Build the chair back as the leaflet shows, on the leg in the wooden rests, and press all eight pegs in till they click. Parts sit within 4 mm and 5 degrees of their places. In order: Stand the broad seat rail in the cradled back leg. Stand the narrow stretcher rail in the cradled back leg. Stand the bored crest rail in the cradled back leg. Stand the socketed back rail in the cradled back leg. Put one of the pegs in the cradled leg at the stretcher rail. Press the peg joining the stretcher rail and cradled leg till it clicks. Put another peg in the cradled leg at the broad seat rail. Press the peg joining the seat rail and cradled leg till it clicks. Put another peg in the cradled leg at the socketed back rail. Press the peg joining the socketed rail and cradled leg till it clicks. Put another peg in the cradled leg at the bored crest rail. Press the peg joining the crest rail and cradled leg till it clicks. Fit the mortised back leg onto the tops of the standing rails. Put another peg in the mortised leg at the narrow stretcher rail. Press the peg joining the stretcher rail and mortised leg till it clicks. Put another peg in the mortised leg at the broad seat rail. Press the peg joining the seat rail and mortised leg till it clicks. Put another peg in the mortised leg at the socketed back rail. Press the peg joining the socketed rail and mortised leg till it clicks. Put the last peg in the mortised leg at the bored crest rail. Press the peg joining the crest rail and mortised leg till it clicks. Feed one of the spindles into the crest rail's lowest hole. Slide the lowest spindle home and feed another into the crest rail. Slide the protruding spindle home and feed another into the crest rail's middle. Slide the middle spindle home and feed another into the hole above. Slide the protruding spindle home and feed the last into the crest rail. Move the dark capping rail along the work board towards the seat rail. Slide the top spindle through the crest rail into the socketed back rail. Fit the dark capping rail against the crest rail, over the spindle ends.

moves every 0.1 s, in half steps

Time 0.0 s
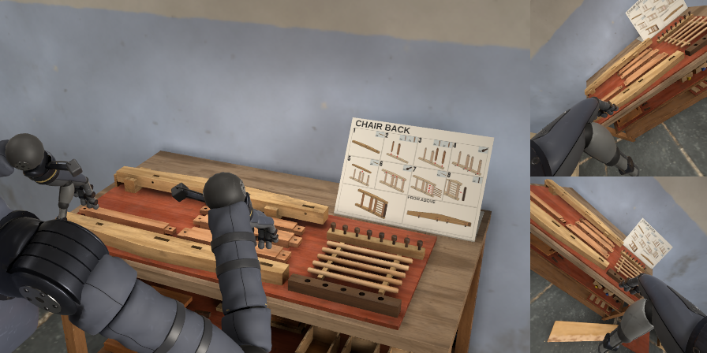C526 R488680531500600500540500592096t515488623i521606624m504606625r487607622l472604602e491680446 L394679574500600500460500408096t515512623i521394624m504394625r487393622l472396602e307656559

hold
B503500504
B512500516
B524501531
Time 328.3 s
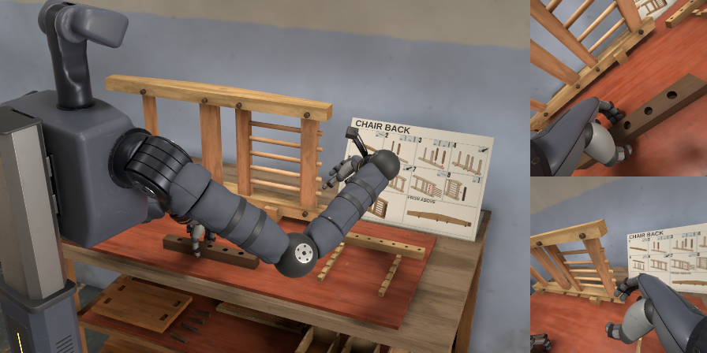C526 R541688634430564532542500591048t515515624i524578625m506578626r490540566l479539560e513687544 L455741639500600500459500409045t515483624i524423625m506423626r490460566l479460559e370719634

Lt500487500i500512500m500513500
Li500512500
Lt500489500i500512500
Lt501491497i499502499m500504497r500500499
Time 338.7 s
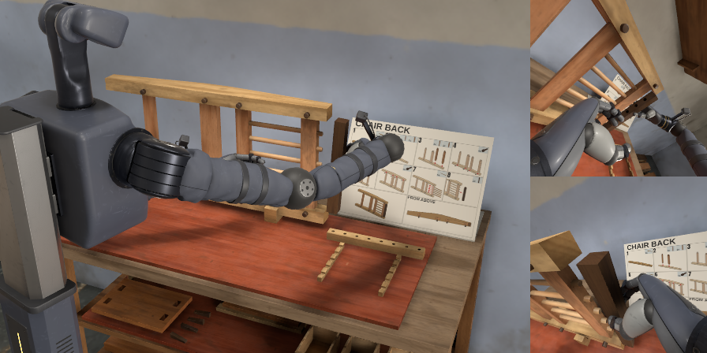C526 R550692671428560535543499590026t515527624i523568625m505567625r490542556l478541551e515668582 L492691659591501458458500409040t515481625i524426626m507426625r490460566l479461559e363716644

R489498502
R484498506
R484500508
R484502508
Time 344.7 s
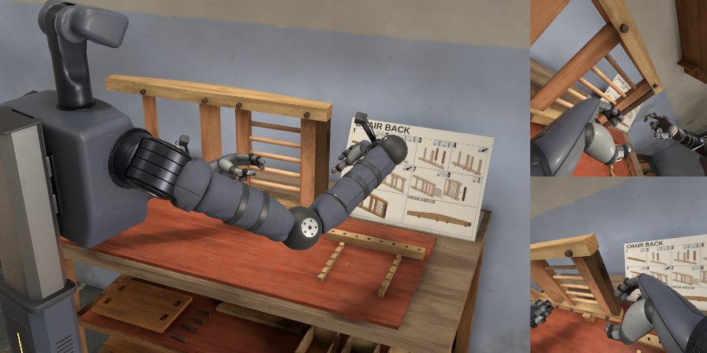C526 R548684648431564534543498590050t515514624i523579625m506579625r490540566l479539560e517681559 L492691659591501458458500409040t515481625i524426626m507426625r490460566l479461559e363716644

hold
hold
hold
hold
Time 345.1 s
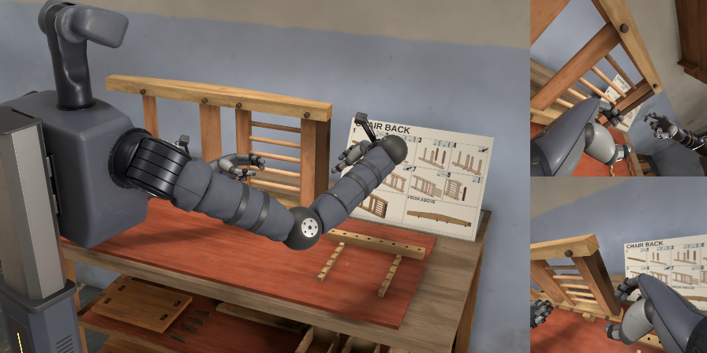C526 R548684648431564534543498590050t515514624i523579625m506579625r490540566l479539560e516681559 L492691659591501458458500409040t515481625i524426626m507426625r490460566l479461559e363717644

done
